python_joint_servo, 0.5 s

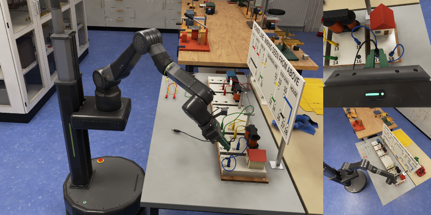R joints 41 57 49 36 47 -60, 665 -474 112, 66 0 -75, 0 -100 0, 11. Torso joints 425. Base. Camera 452 -1514 854, -5 87 -49, 100 7 2
arm.servo_j([0.722, 0.987, 0.856, 0.636, 0.821, -1.049])
arm.gripper.move(0.011)
torso.move(0.425)
base.move(0.000, 0.000, 0.000)

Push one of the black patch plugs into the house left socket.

arm.servo_j([0.722, 1.005, 0.859, 0.646, 0.807, -1.064])
arm.gripper.move(0.000)
